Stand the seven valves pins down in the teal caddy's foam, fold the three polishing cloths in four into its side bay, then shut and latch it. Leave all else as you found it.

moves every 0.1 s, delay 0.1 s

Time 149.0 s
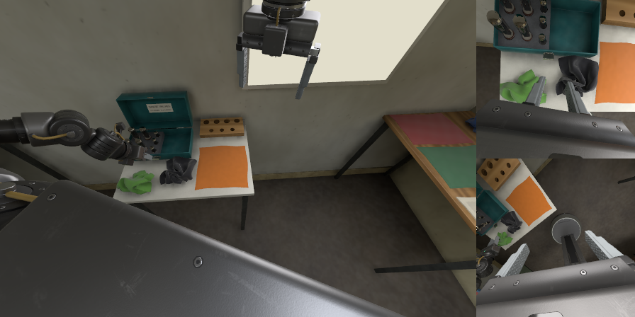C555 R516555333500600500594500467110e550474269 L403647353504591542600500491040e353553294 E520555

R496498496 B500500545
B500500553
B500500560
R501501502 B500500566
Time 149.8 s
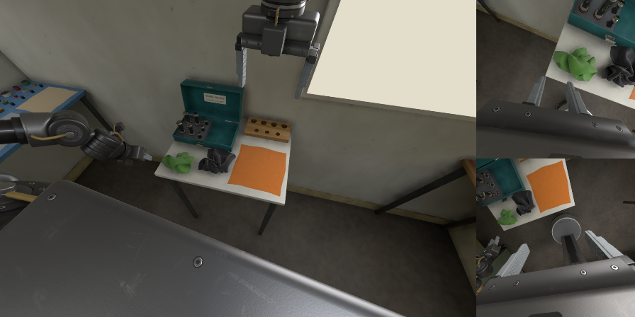C555 R516555333500600500594500467110e550474270 L403647353504591542600500491040e353553294 E520555

L500499499 B500500582
B500500584
B500500580
B500500578
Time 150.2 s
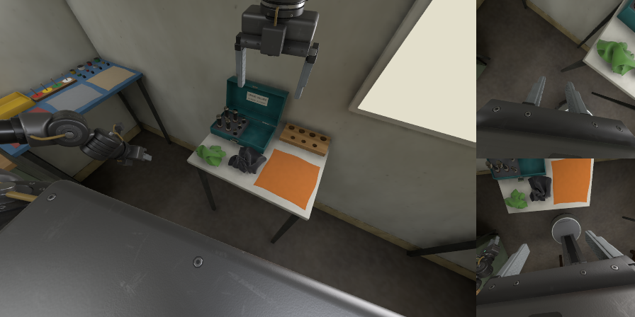C555 R516555333500600500594500467110e550474270 L403647353504591542600500491040e353552294 E520555

B500500574
B500500570
L501500500 B500500564
B501500555
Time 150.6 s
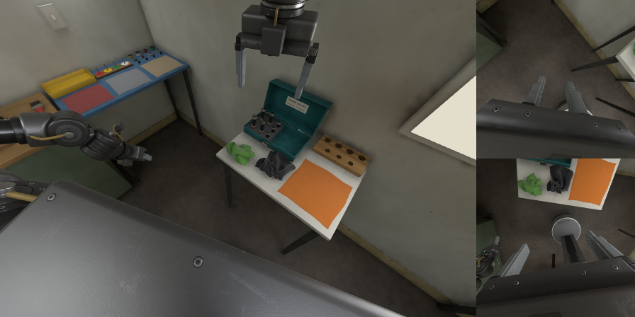C555 R516555333500600500594500467110e550474270 L403647353504591542600500491040e353552294 E520555

B501500549
R502500500 B500500540
R502500500 L502500501 B500500530
R502500499 B500500521
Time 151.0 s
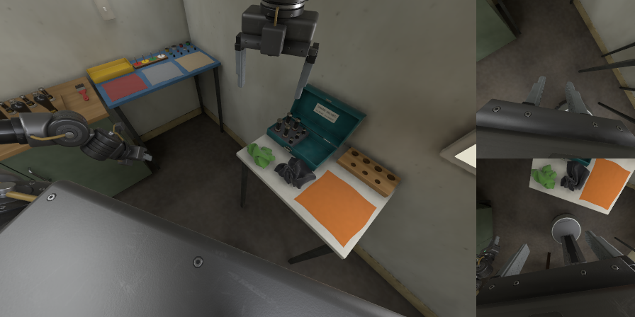C555 R516555333500600500594500467110e550474270 L403647353504591542600500491040e353553295 E520555

B500500511
R503500500 L502499501 B501500501
B506500487
B512500472
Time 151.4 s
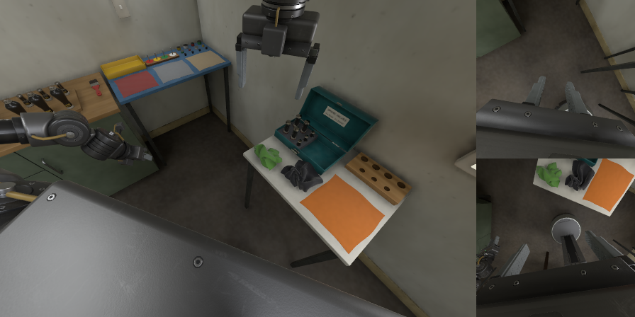C555 R516555333500600500594500467110e550474270 L403647353504591542600500491040e354553295 E520555

B519500458
L504501503 B525499448
R504501503 B530499437
L503500502 B533498430
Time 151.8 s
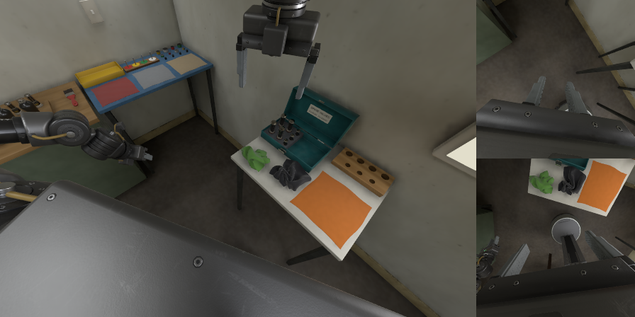C555 R516555333500600500594500467110e551474270 L404647354504591542600500491040e354553296 E520555

R503500500 B534498426
B535498423
B535498425
B534498428
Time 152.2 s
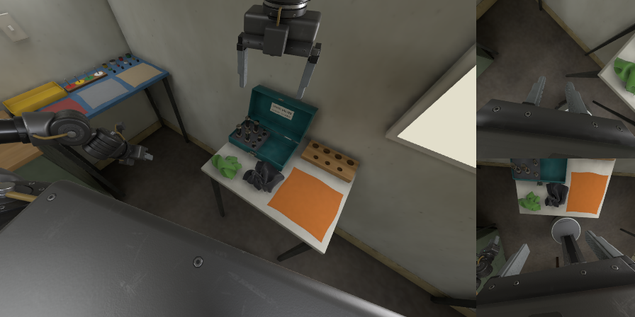C555 R517555333500600500594500467110e551473269 L404647354504591542600500491040e354553295 E520555

B530498436
B526499444
B521499457
B515499469
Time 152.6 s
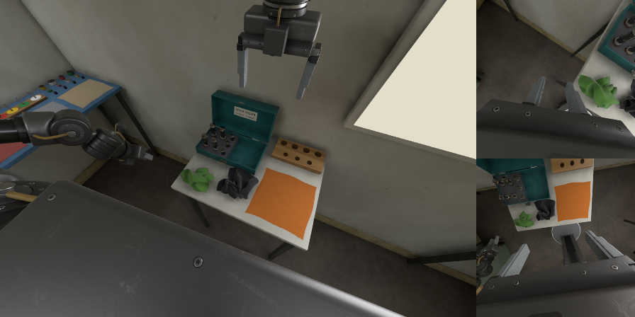C555 R517555333500600500594500467110e550473269 L403647353504591542600500491040e353553294 E520555

L498499497 B508500483
R497499497 L497499497
hold
R497499498
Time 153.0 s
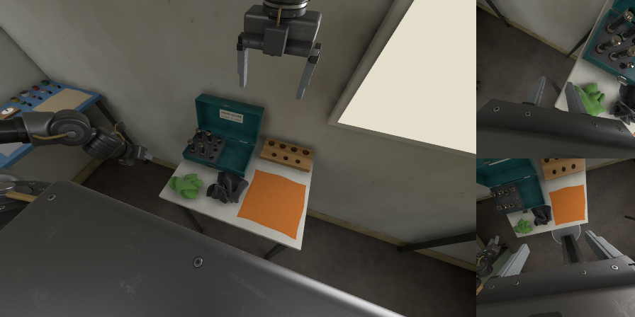C555 R516555333500600500594500467110e550473269 L403647353504591542600500491040e353553295 E520555

hold
hold
hold
hold
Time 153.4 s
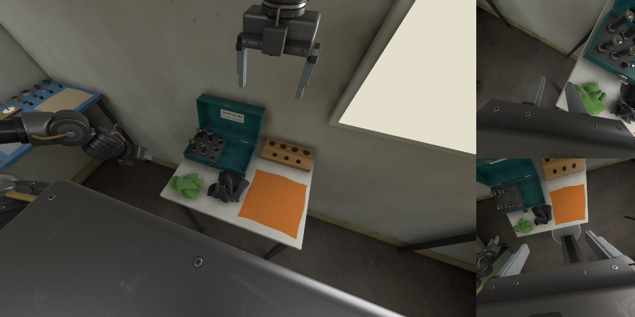C555 R516555333500600500594500467110e550474270 L403647353504591542600500491040e353553295 E520555

hold
hold
E492500
E472500
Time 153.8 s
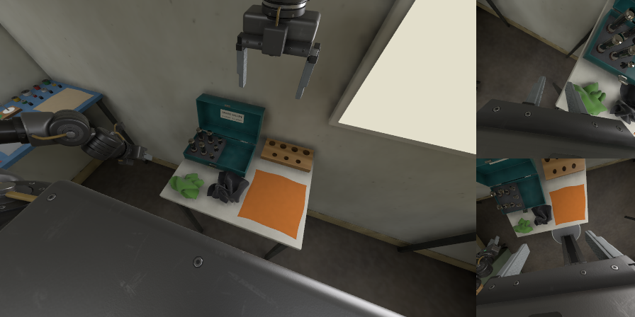C555 R516555333500600500594500467110e550474270 L403647353504591542600500491040e354553295 E520555

E449500
E439500
E451500
hold
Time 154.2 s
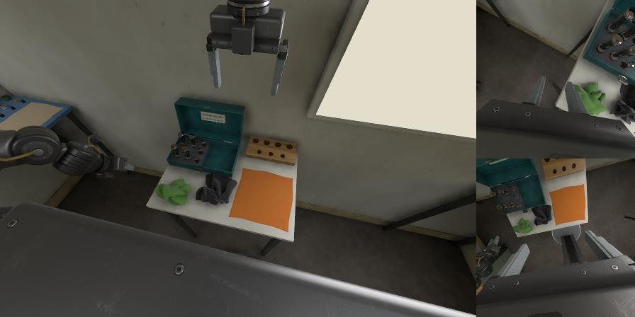C555 R500555334500600500598500482110e543474277 L385647336497591542600500507040e345553270 E511555

hold
hold
hold
hold
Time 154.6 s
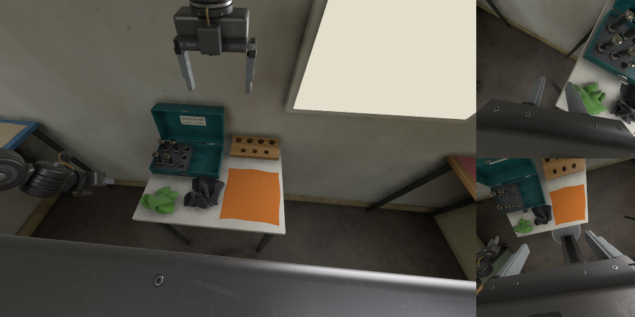C555 R490555333500600500600500492110e539474281 L375647324493591542598500517040e342553255 E505555

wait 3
R501501501500502500500
R501503502500505501500
R501505504500509502500
R501506505500513502500
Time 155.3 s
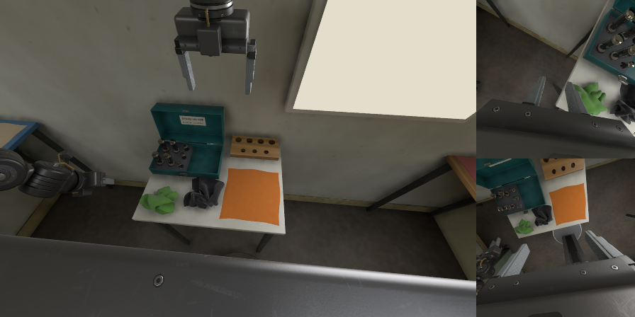C555 R490556334499600500599501488110e539474282 L375647324493591542598500517040e342553255 E505555

R502508507500516502500
R502510508499519503500
R503512509499522503500
R504513510499525504500e510507514
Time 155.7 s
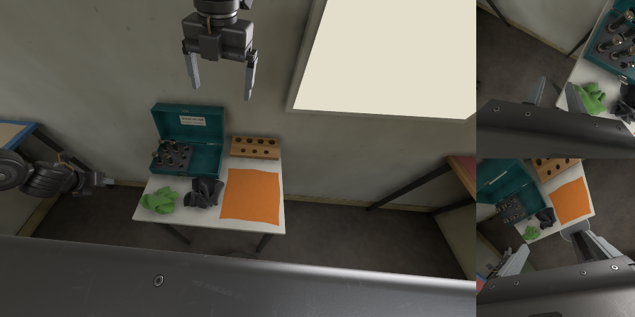C555 R490559337496600500594504466110e542476286 L375647324493591542598500517040e342553255 E505555

R505515512499528504500e511508514
R505517512498531504500e512511517
R506520513497535504500e514514520
R507522514496537504500e516516522
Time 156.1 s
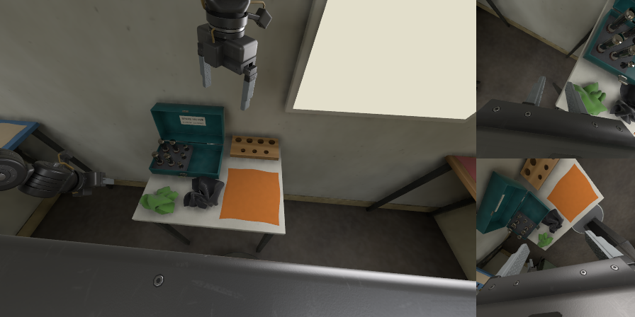C555 R492565341491600500573507432110e546479292 L375647324493591542598500517040e342553255 E505555

R509524514496540504500e517517522
R510525514495542504500e518519522
R511527514495544504500e518521522
R513529514494545503500e519523523
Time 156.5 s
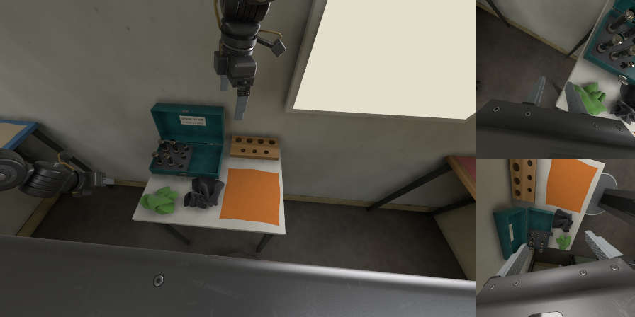C555 R495575347486599500526504404110e552486301 L375647324493591542598500517040e342553255 E505555

R514531513493547503500e519525522
R515533513493548503500e520526521
R517535512493549502500e521528520
R518535510492550502500e520529520
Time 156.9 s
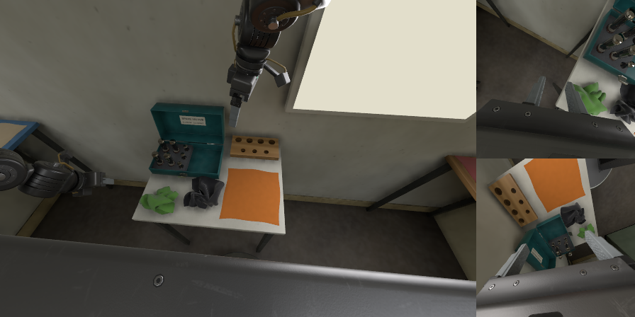C555 R501587352482598501463495407110e560496310 L375647324493591542598500517040e342553255 E505555

R520536508492550502500e521531518
R521538507491550501500e521533517
R523539506491550500500e520534515
R524539505492551500500e520534514
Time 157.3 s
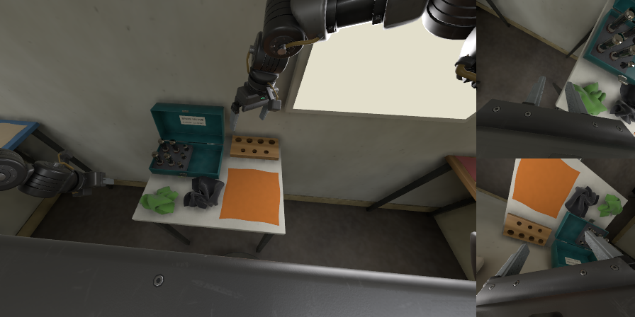C555 R508602356482598502414485452110e568508317 L375647324493591542598500517040e342553255 E505555

R524540502492550499500e520534512
R525539500492549499500e519534510
R525539498493547499500e518533508
R525538496494545498500
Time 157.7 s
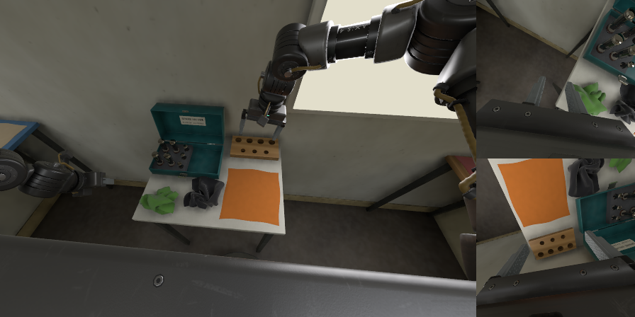C555 R518617357485599503403484518110e575521322 L375647324493591542598500517040e342553255 E505555

R525536495494543498500
R525535493494542497500
R524533492495540497500
R523531491496537497500
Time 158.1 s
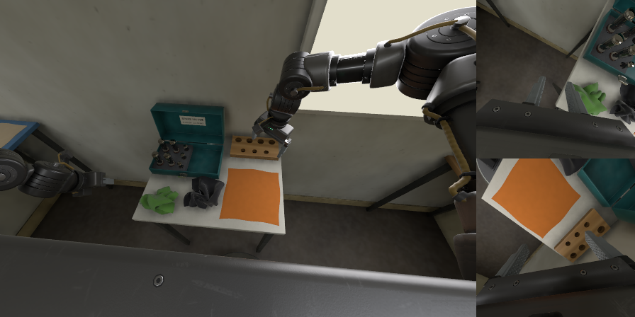C555 R528632355489599502429491569110e582534324 L375647324493591542598500517040e342553255 E505555

R522529491497534497500
R521526491497531497500
R519524491497529497500
R517521491498526497500
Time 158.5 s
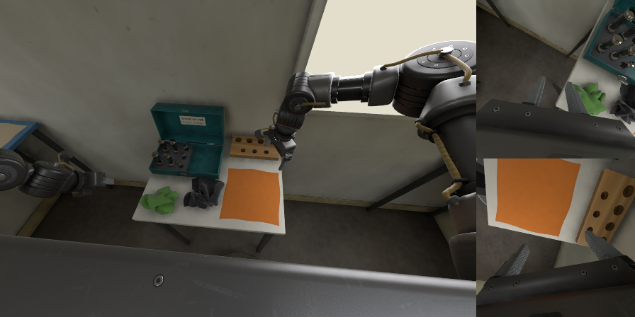C555 R536643351494600502467496594110e587544324 L375647324493591542598500517040e342553255 E505555

R516519492498523497500
R513516492499519498500
R511513493499516498500
R509511494499513498500
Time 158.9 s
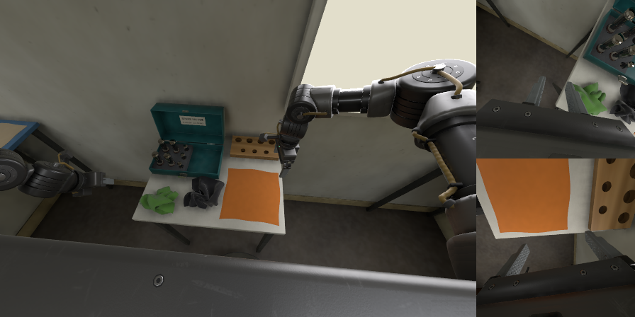C555 R542650348498600501496499600110e591551324 L375647324493591542598500517040e342553255 E505555

R507507496499509498500
R504505497500505499500
R502502499
R501501499500501500500
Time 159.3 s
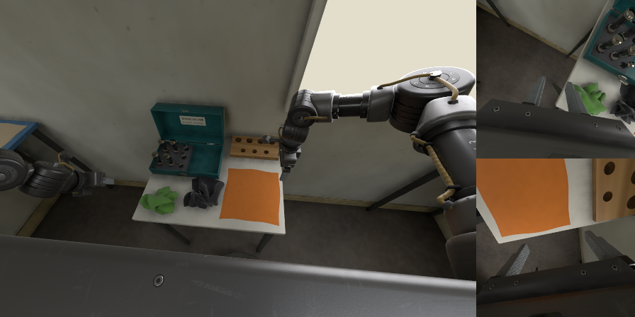C555 R544653347500600500508500600110e592554323 L375647324493591542598500517040e342553255 E505555

hold
hold
R500499500500500500494 L502500500500501500500
R500500501 L512500501499504500500
R500501501500500500487 L524500502498508501500
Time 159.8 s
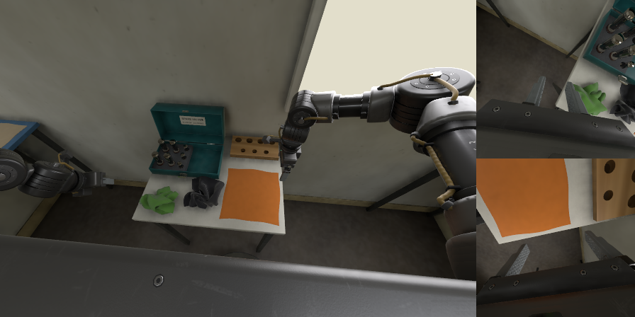C555 R545653346500600500508500600110e592554323 L375647324493591542599500517040e342553255 E505555

L534500504497512501500
R500502501500500500494 L541500505497514501500
L546500505496516501500
R500501501500500500494 L550500504496517501500
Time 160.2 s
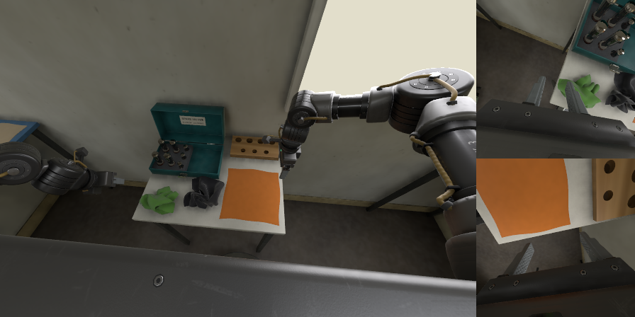C555 R544653347500600500508500600091e592555323 L387647325498592539600501503040e344558262 E505555

R500501502 L553500505496518502500
R500502502500500500493 L554501505495519502500
L556501505495520502500
R501502501500500500494 L556501505495520501500e532513553
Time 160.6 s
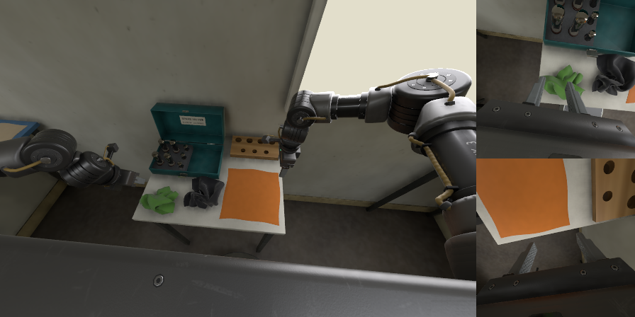C555 R544654348500600500508500600078e592555323 L407647327505594534598503479040e350567278 E505555

R501502501 L556500506495520501500e535501556
R501503501500500500493 L553500506495520502500e537491556
R500503502 L551500506495520502500e539488552
R500503502500500500494 L548500506495519502500e539489546
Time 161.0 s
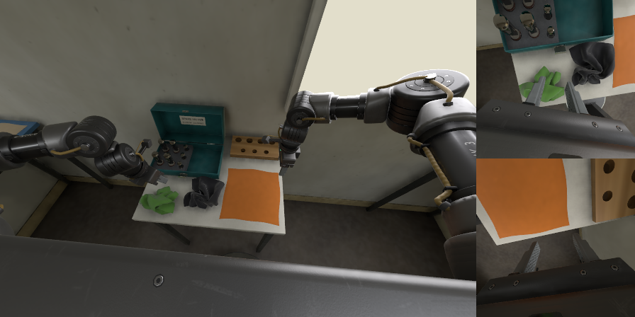C555 R545655348500600500508500600065e591556323 L428647330511596525588502453040e363569299 E505555

R500502502 L543500507495518501500e538489538
R500502501500500500494 L539500507496518501500e536490532
R500502501 L535500508497517502500e534492528
R500503501500500500493 L532501509498517503500e535496525
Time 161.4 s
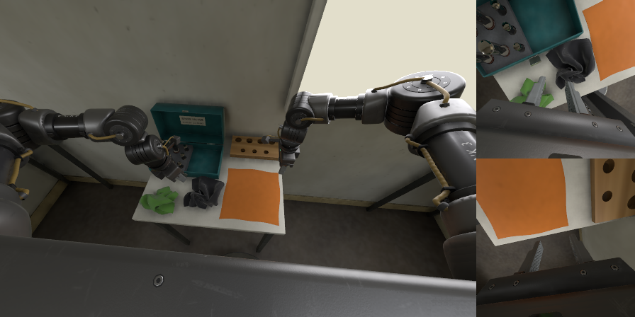C555 R544656349500600500508500600053e591556323 L446648333514598516574500432040e378565315 E505555

R500503501 L531503511498517504500e537491525
R500503501500500500494 L530504512499518504500e539490523
R500503502 L530504514499518504500
R500503502 L530506514499519504500
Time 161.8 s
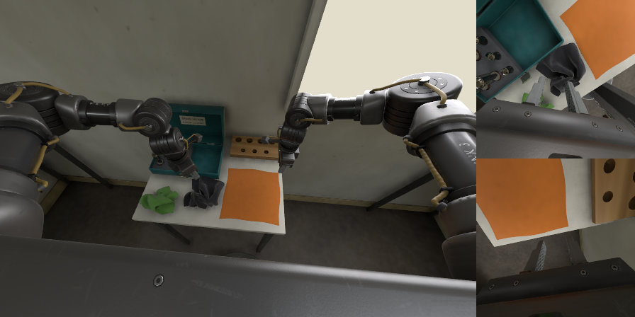C555 R544657349500600500508500600040e590557323 L458649337512599510556502417040e392562325 E505555

R500503501 L528507515498518504500
R500504501 L528508515498518504500
R500505501 L527508515499518504500
R500505501 L526509515499518504500
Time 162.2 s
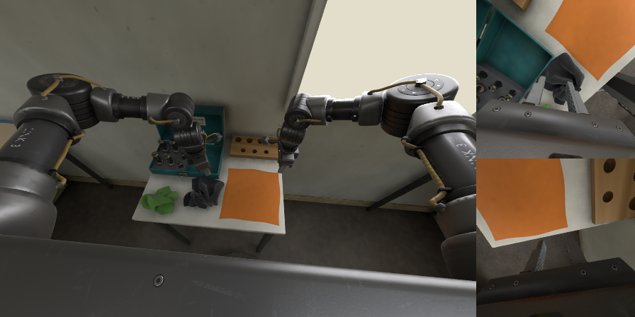C555 R544658350500600500508500600040e590558324 L469651343509599505533502406040e407562332 E505555

R500505501 L524510515499517504500
R500506501 L522511514499515504500
R500507502 L521512513499514503500
R500507502 L518512513499512503500
